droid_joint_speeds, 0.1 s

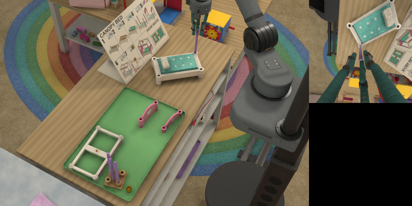R joints 48 -15 45 95 -11 46 -10, 509 -329 208, 0 1 -100, 58 82 1, 28. Torso joints 865. Base. Camera -32 1059 1496, 31 -54 -78, -87 -49 -1

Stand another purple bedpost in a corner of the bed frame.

[-0.04, 0.01, -0.31, -0.01, -0.11, 0.38, -0.07, 0.78, 0.000, 0.000, 0.000, 0.00]
